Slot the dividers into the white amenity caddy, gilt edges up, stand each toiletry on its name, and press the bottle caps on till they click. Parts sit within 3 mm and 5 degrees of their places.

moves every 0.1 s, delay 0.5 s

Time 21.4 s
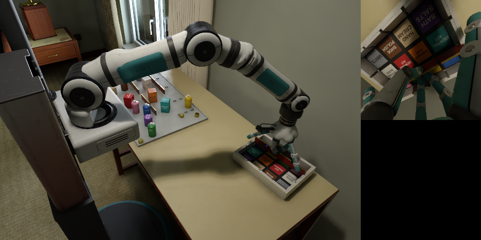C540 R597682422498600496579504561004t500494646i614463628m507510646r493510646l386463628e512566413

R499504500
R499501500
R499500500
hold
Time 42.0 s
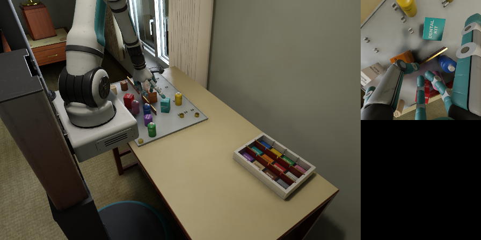C540 R455673515514599508416516448020t500482646i612463630m511514646r489515647l388464629e438524457

hold
hold
R500499498
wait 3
R499508499
R498517500
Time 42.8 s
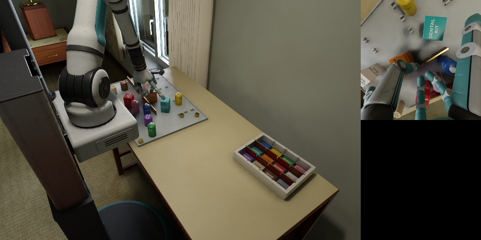C540 R455674515513599508416516448020t500482646i612463630m511514646r489515647l388464629e438525457

R498523500
R499525499
R499522498
R499517498
R500511499501500500500
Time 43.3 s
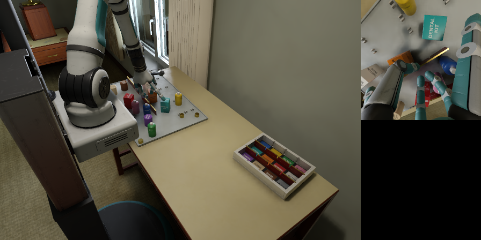C540 R455676515513599508416516448020t500482646i612463630m511514646r489515647l388464629e438525458

R500506499
R500502499
hold
hold
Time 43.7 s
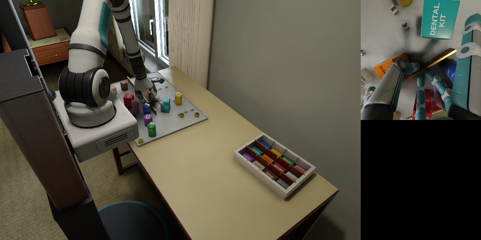C540 R455686515513599508416516448020t500482646i612463630m511514646r489515647l388464629e439532465

hold
Rt500508499i503499497m496495498r504495498l501500500
hold
Rt500508498i503499497m496495498r504495498
